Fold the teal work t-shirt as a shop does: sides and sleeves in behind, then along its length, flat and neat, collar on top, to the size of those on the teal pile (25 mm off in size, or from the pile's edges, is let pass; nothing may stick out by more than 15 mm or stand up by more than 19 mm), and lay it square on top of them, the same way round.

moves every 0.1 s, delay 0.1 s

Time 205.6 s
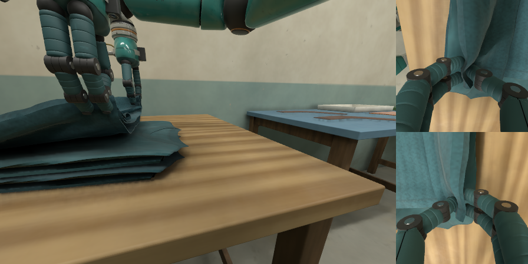C515 R452500345501600500475500597001t500487646i512505647m488505647e525452334 L466500292500600500474500597001t500514645i512496647m488496647e402453255 E466515

R512507502 L512507502
R513507502 L512508502500501500500
R513507503499501500500 L512508503500501501500
R513508503 L513508503501501501500
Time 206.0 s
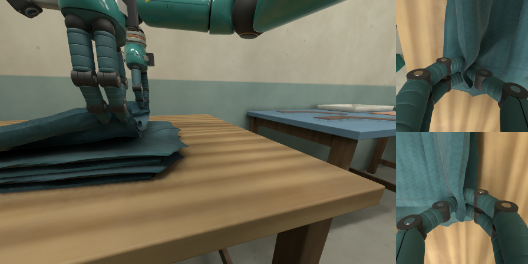C515 R457503346501600499475501597001t500487646i512505647m488505647e531454336 L470503293500600501475499597001t500514645i512496647m488496647e405454258 E466515

R514508503 L513508502501501500500
R513508503500501500500 L512508502
R512508503 L512508502501501500500
R511508502499501500500 L511507502
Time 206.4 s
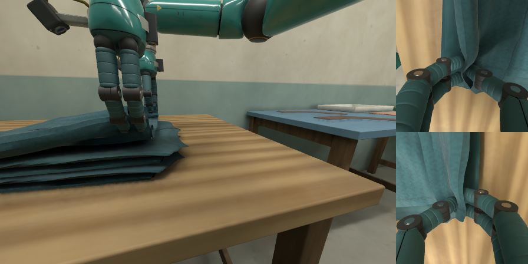C515 R463507348500600498477502597001t500487646i512505647m488505647e537456337 L476507294500600502477498597000t500513645i512496647m488496647e410456261 E466515

R511507502 L510507502
R510506502 L509507502501501500500
R509506502499500499500 L508506502
R507505502 L507505501
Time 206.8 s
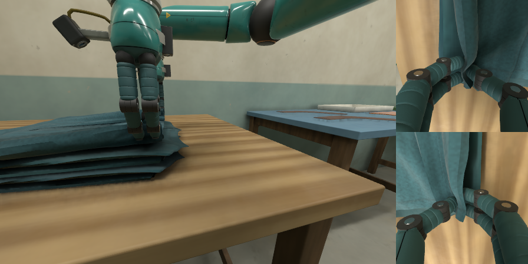C515 R468510349500600498478502597001t500487646i512505647m488505647e541457338 L481510295499600503478497597000t500513645i512496647m488496647e413458263 E466515

R506505502 L506504501
R505504502 L505504501
R505503501 L504503501
L503502500
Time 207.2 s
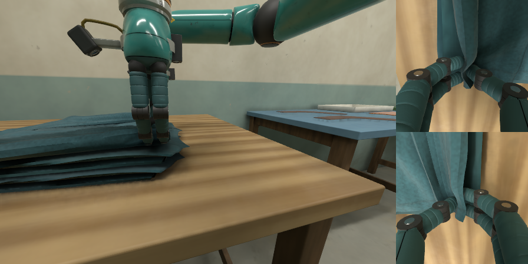C515 R471512350501600497478503597001t500487646i512505647m488505647e543458338 L483512295499600503478497598000t500513645i512496647m488496647e416459264 E466515

R501501500 L501501500
hold
hold
hold
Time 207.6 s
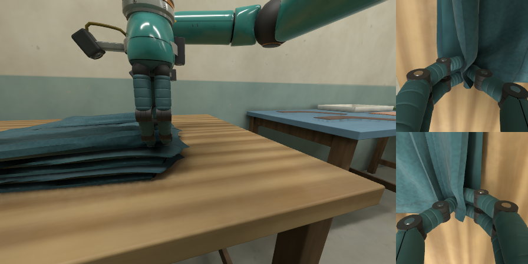C515 R471512350501600497478503597001t500487646i512505647m488505647e544458338 L484512295499600503478497598000t500513645i512496647m488496647e416459265 E466515

E501500
E518500
E548500
E581500
E603500
E606500
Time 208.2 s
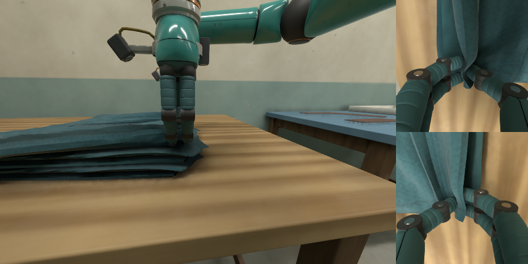C515 R492512353501600497494503600001t500487646i512505647m488505647e562458329 L496512297500600503494497600000t500513645i512496647m488496647e424459278 E475515

E588500
E556500
hold
hold
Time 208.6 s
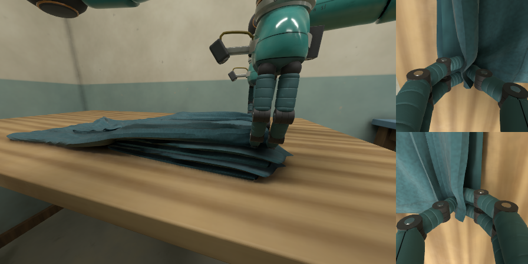C515 R544512345499600497533503594001t500487646i512505647m488505647e599458296 L525512292501600503534497594000t500513645i512496647m488496647e452459302 E498515

hold
hold
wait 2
R501500501t500514494m500489495 L500500499i500511495
R501500502t500506497i500497497m500498498 L500500498t500494497i500502497m500501498
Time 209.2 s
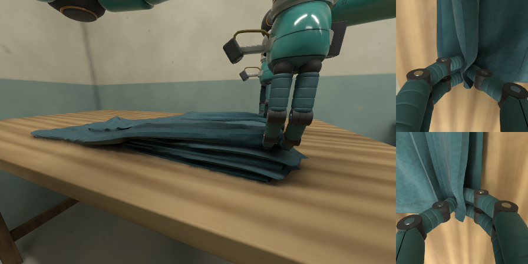C515 R548512343499600497537503593001t500487646i512505647m488505647e602458293 L528512291501600503537497593000t500513645i512496647m488496647e454459304 E500515

R501501502t500491499i500514499m500514499 L499500498t500508500i500485500m500485501
R501501502t500481500i500522499m500522499 L499501497t500518500i500474500m500474500
R501500503t500479501i500522500m500522500 L499501497t500520501i500475500m500475500
R501500503t500486500i500517500m500517500
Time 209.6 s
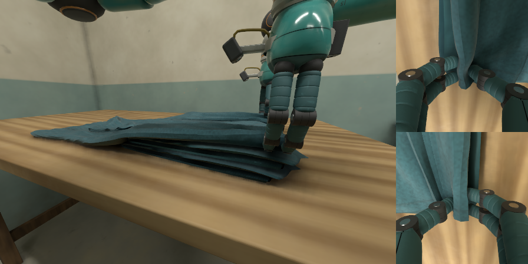C515 R548512344499600497537504593010t500484645i512511646m488511646e601458293 L528512291501600503537497593010t500516645i512489647m488489647e454459304 E500515

R501500503t500495500m500509500 L499500498t500506500
R501500502m500504500 L499500497t500501500
R501500502 L499500497
R501500502 L499500498
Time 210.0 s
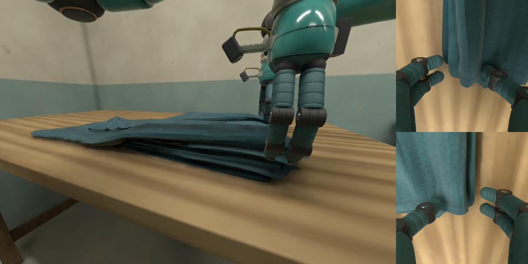C515 R549512345499600497537504593047t500467645i512531646m488531646e601458293 L527512289501600503537497593048t500533646i512468646m488468647e454459304 E500515

R501501503 L499501498
R501501503 L499501498
R501501502 L500500497
R500500502 L500500497
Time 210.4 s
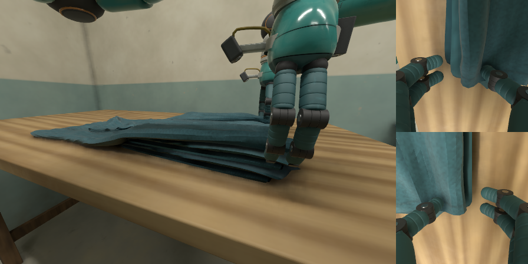C515 R549513347499600497537504593048t500467645i512532646m488532646e600458293 L527513288501600503537497593048t500533646i512468646m488468647e454459304 E500515

R500500502 L499500497
R501499502 L499500498
R501495502 L499495499
R500489501 L500489500
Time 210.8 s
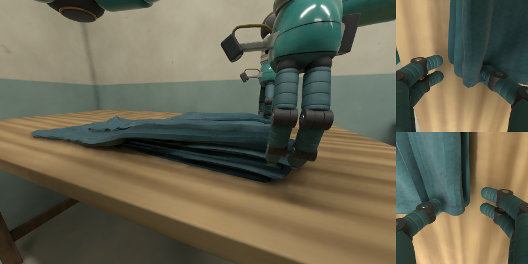C515 R550513347499600497537504593048t500467645i512532646m488532646e600458294 L526513287501600503537497593048t500533646i512468646m488468647e454459304 E500515

R498484500501500500500 L499484501
R497483501 L498483501499499501500
R496481501501499500500 L497481502
R495480502 L496480502499499500500
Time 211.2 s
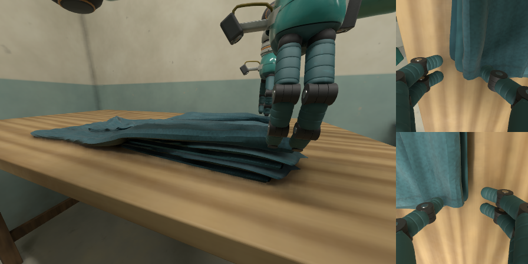C515 R549507348499600498537503593048t500467645i512532646m488532646e599456294 L526507287501600503536497593048t500533646i512468646m488468647e454456304 E500515

R493479502 L494479503
R490479503501499500500 L492479505499499500500
R488479503 L490479506
R486480504 L489480506
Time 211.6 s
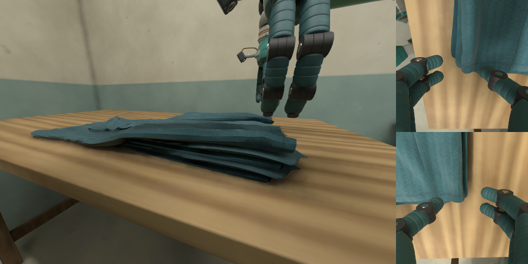C515 R547499349499600498536502593048t500467645i512532646m488532646e596452295 L524499289501600502536498593048t500533646i512468646m488468647e451451304 E500515

R485481504501500499500 L487481507499499501500e487481497
R483483505501499499500 L486483508e484478496
R482484505 L485484508e484485497
R482486505 L485486508500499500500e484491498
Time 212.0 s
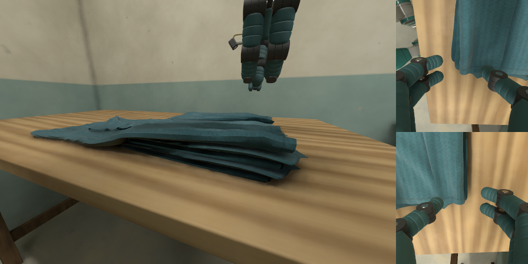C515 R539489351500600500534500594048t500467645i512532646m488532646e589448298 L518489292500600500534500594048t500533646i512468646m488468647e445444303 E500515

R482488505 L485487509
R482490505 L485489508
R484492505500499500500 L487491507
R487493504 L489494506e489493497
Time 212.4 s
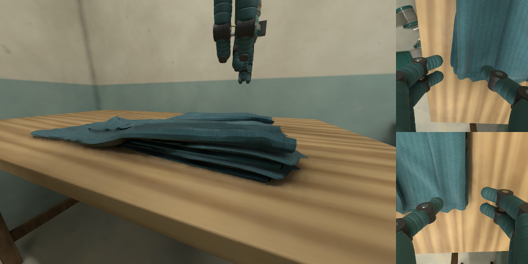C515 R531484353500600500534500594048t500467645i512532646m488532646e581445300 L511484295500600501534499594048t500533646i512468646m488468647e439441302 E500515

R493496502e493494500 L493497504e492493497
L498499501
hold
hold
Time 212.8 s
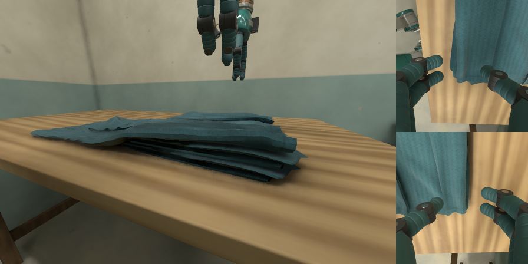C515 R528482354500600499533500594048t500467645i512532646m488532646e577443301 L508482297500600501534499594048t500533646i512468646m488468647e435438301 E500515

R505504500 L504503497
R510507500 L507507494
R513510499 L510510492
R514511499 L511512490
